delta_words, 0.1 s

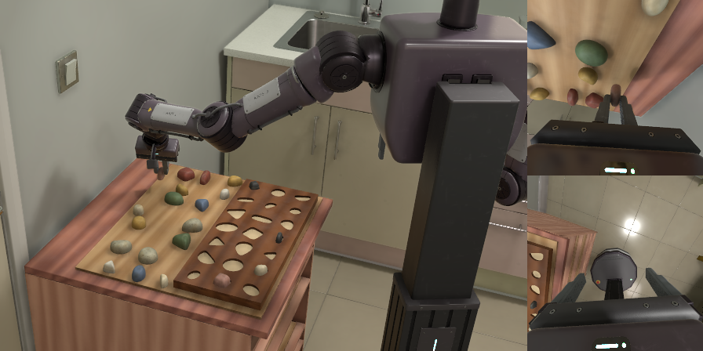R 428 932 1731, 0 100 0, 100 0 10, 110. L -233 1037 1771, 4 91 42, -100 -1 10, 17. Base. Camera 1915, 3 51 86, 100 -5 0

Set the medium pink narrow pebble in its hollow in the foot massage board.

R right 0 L right 45 up 10 near 13 cw 15 close 6 B500500500
